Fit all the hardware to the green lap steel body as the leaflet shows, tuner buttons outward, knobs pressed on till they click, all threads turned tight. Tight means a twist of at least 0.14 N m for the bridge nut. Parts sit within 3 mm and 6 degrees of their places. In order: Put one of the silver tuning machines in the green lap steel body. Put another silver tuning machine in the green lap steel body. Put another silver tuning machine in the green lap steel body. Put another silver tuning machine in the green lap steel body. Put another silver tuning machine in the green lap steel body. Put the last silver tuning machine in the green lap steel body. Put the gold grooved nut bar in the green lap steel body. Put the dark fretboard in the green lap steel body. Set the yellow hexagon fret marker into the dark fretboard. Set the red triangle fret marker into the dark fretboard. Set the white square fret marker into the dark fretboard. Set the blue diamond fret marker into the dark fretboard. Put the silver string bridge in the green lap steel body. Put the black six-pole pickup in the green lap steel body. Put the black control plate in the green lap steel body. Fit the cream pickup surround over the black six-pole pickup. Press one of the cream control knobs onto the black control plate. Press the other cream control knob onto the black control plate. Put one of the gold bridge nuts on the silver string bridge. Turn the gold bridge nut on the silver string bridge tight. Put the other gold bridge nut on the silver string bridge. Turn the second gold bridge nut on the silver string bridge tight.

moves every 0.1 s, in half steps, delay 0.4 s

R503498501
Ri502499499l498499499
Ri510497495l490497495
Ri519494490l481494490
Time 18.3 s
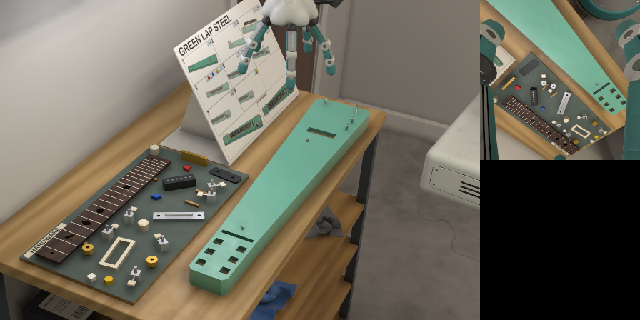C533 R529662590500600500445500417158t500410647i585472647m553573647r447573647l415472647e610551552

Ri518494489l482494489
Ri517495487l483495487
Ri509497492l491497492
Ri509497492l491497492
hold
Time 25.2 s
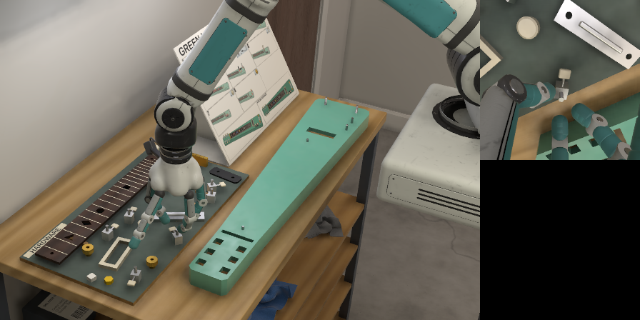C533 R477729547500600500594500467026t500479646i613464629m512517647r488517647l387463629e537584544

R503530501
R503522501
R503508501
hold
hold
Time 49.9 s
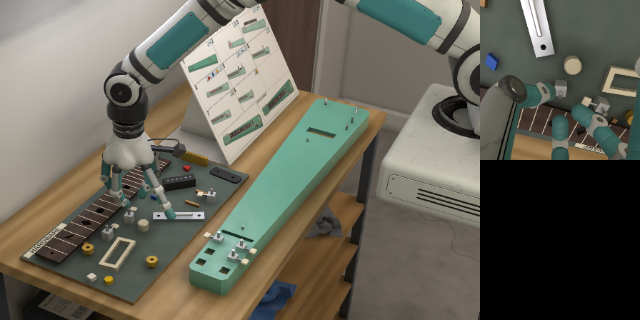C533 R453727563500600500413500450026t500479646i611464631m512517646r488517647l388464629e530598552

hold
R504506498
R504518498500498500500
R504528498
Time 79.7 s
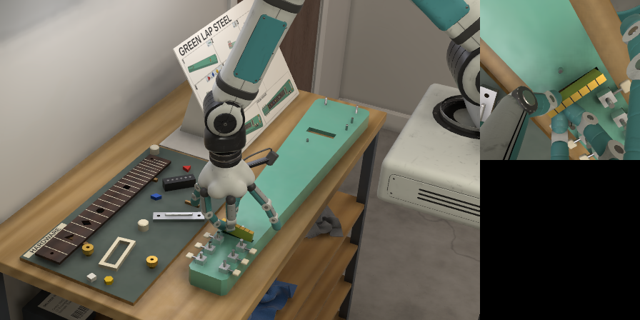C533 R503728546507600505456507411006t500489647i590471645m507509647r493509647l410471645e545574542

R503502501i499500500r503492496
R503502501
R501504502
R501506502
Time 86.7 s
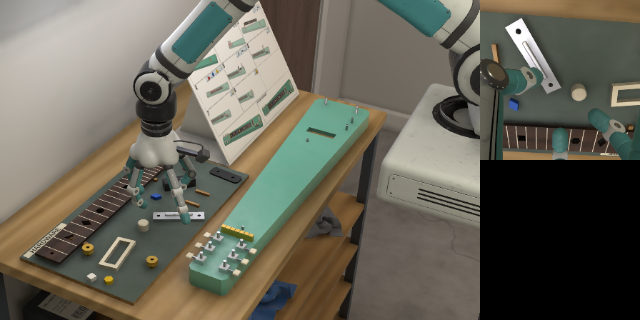C533 R464724564500600500401500485067t500458646i612463629m524533646r476533646l387464629e535588552

R470544517501524502500
R492532506
R500514500
hold
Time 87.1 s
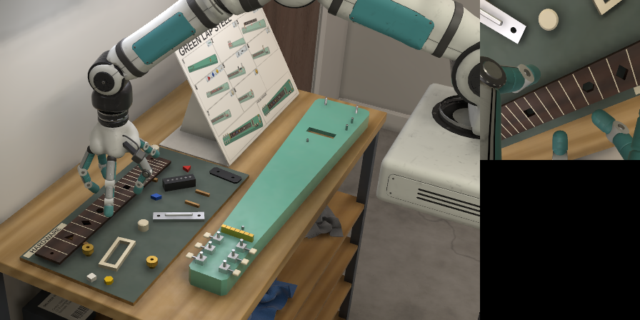C533 R444727573501600500406501535073t500456646i612463629m526536646r474536646l387464629e527607556

R503498501
hold
hold
R503502501
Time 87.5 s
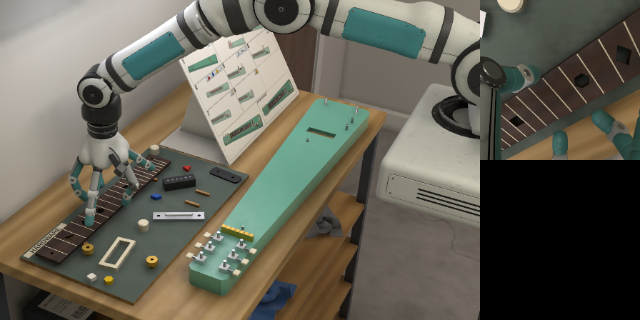C533 R440734575500600500411500545073t500456646i612463629m526536646r474536646l387464629e524617557

R503508501
R503514501
R503516501
R503512501
R503506501
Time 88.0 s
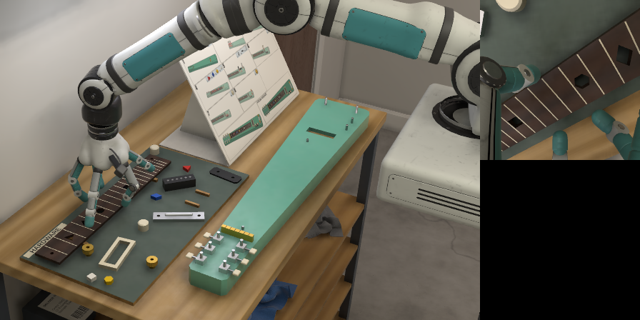C533 R440735575500600500411500545073t500456646i612463629m526536646r474536646l387464629e524617557

hold
R504498498
hold
hold
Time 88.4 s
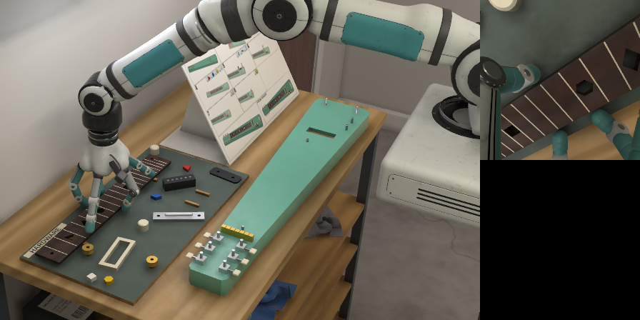C533 R439738575500600500411500545073t500456646i612463629m526536646r474536646l387464629e524620558

R503498501
R503500501t500504500m498497500r502497500
hold
Rt500504500r502496500
Rt500504500m498497500r502497500
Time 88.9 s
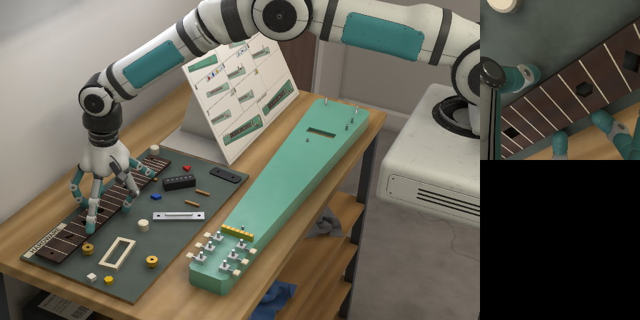C533 R440739575500600500411500545073t500456646i612463629m526536646r474536646l387464629e524620557

Rt500504500r502497500
Rt500499500m498497500r500501500
Rt500502499m499499500r501498500
Rt500506498i496501503m498497499r503496499l504501503
Rt500509497i494502505m497496498r504494498l506502505
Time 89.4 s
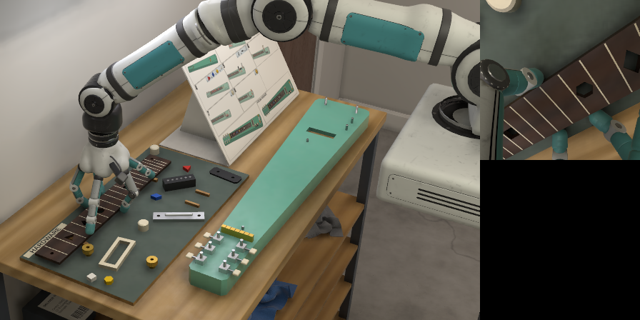C533 R440739575500600500411500545064t500461647i612463629m524533646r476532646l387464629e524620558

Rt500508498i494502505l506502505
Rt500508498i494502505m498495499l506502505
Ri494502505l506502505
Ri494502504r502494499l506502504
Ri494502504l506502504
Ri494502504l507502504
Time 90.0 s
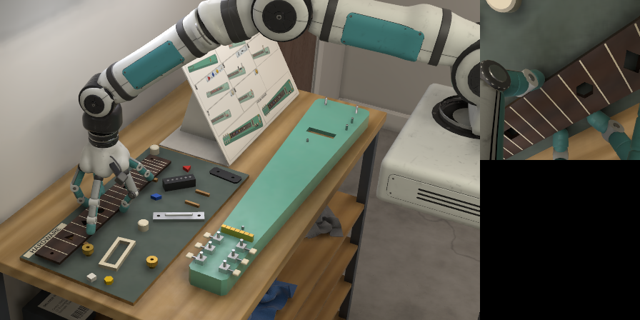C533 R440739575500600500411500545062t500462646i608465633m522532646r478532646l392465633e524620558

Ri494502504m499494499r502494498l507502504
Ri504499497l496499497
hold
hold
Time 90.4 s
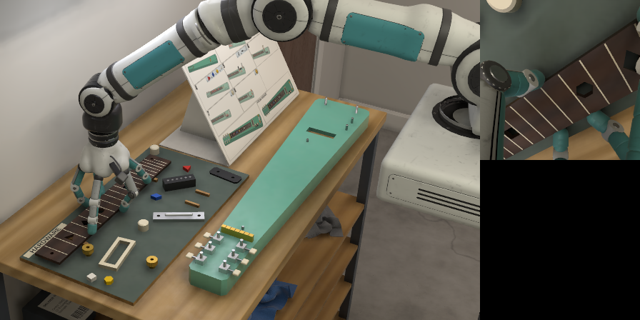C533 R440739575500600500411500545061t500462646i601467638m522532646r478532646l399467638e524620558

Ri505499497l495499497
Ri504498496l496498496
Rl496498497
hold
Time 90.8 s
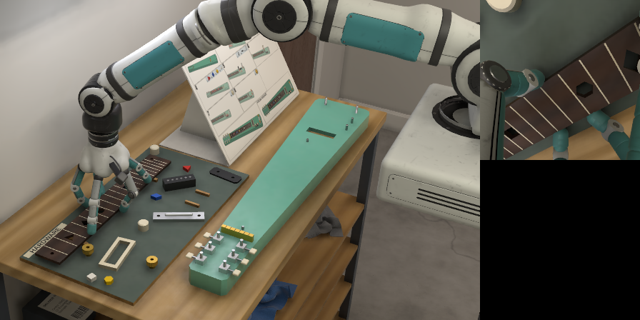C533 R440739575500600500411500545061t500462646i604466636m522531646r478531646l397467637e524621558

hold
hold
hold
R504476500
R512454497
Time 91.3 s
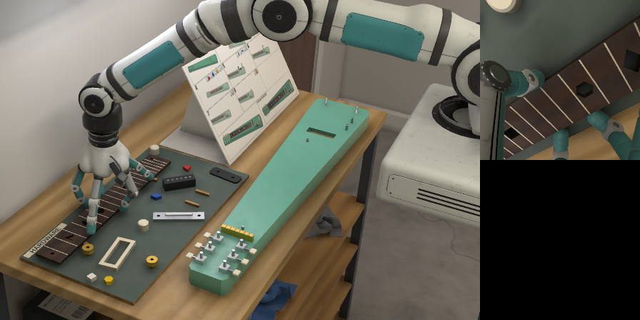C533 R440739575500600500411500545061t500462646i608464633m522531646r478531646l390464632e524620558

R536436487
R565436475
R590450467
R607470466
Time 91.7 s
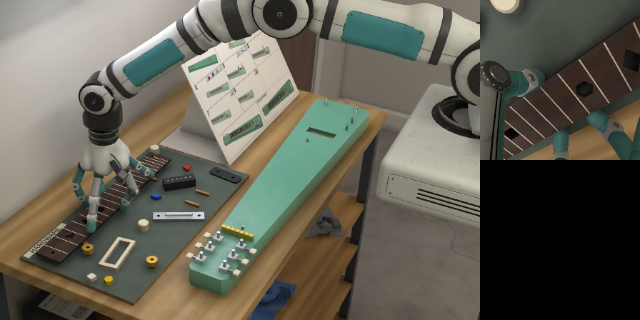C533 R440736575500600500411500545061t500462646i608464632m523531646r478531646l390464632e524619557

R619486472
R628494479
R633498492
R635498507
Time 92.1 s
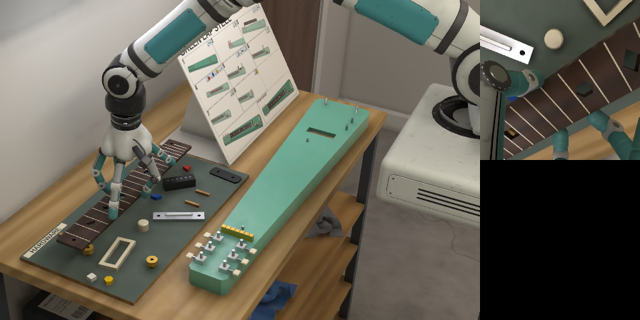C533 R455725569499600500411499545061t500462646i608464632m523531646r478531646l390464632e530598555

R630500522
R629500533
R624498548
R619498561
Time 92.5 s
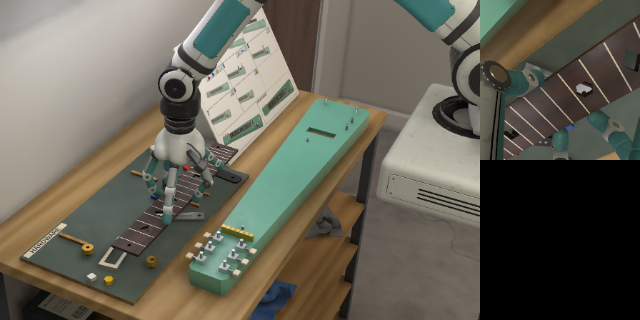C533 R481724566499600500411499545061t500462646i608464632m523531646r478531646l391464632e541581553

R610498571
R604498578
R586504572
R564514560
